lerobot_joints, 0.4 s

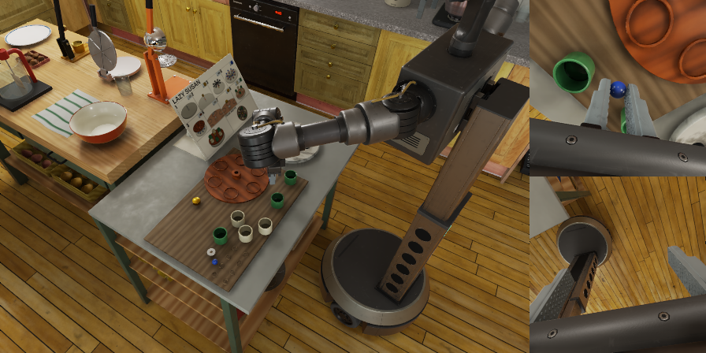R joints 3 136 19 129 -69 47 145, 323 -417 500, 0 0 -100, 0 -100 0, 110. L joints 79 57 -106 114 -69 -15 15, 410 376 91, 0 0 -100, 77 -64 0, 18. Torso joints 870. Base. Camera -201 1068 1138, 46 -49 -75, -73 -68 0
{"right_j1.pos": 2.8, "right_j2.pos": 136.1, "right_j3.pos": 18.7, "right_j4.pos": 129.0, "right_j5.pos": -69.1, "right_j6.pos": 46.7, "right_j7.pos": 145.0, "right_grip.pos": 100, "left_j1.pos": 79.2, "left_j2.pos": 56.6, "left_j3.pos": -106.3, "left_j4.pos": 113.8, "left_j5.pos": -69.0, "left_j6.pos": -15.5, "left_j7.pos": 15.4, "left_grip.pos": 17, "t1.pos": 870.0, "forward.pos": 0.0, "left.pos": 0.0, "turn_left.pos": 0.0}

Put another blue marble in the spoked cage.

{"right_j1.pos": 2.8, "right_j2.pos": 136.0, "right_j3.pos": 18.7, "right_j4.pos": 129.1, "right_j5.pos": -69.1, "right_j6.pos": 46.6, "right_j7.pos": 145.1, "right_grip.pos": 100, "left_j1.pos": 79.5, "left_j2.pos": 39.8, "left_j3.pos": -105.5, "left_j4.pos": 110.5, "left_j5.pos": -71.6, "left_j6.pos": -15.5, "left_j7.pos": 23.6, "left_grip.pos": 15, "t1.pos": 870.5, "forward.pos": 0.0, "left.pos": 0.0, "turn_left.pos": 0.0}
